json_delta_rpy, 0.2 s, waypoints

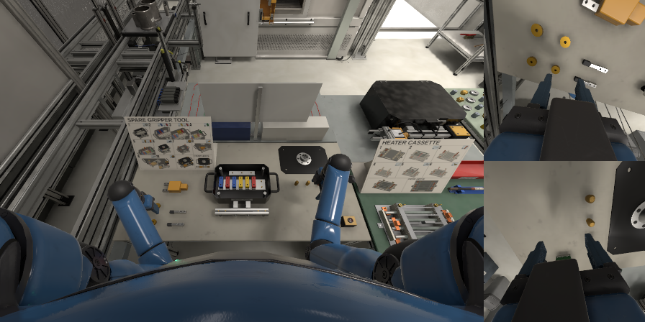R 441 -350 117, 0 1 -100, 100 0 0, 78. L 337 399 112, 0 0 -100, 17 -98 0, 48. Base. Head 0 58. Camera 99 0 906, 53 0 -85, 0 -100 0

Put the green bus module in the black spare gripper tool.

{"right": {"position": {"x": -11.6, "y": -58.4, "z": -5.7}, "rotation": {"roll": -0.5, "pitch": 0.1, "yaw": 0.0}}, "left": {"position": {"x": 0.0, "y": 0.0, "z": -0.1}}, "base": {"forward": 0.0, "left": 0.1, "turn_left": 0.0}, "head": {"pan": 0.1, "tilt": 0.1}}
